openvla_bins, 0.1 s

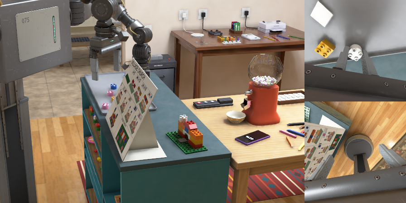R -150 -97 1477, -2 93 36, -51 30 -81, 110. L -56 -51 2284, -2 93 35, 13 -35 93, 30. Base. Camera 803, 2 -93 -36

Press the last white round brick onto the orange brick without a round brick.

128 128 128 128 128 128 255 130 120 121 128 129 129 1 128 128 128
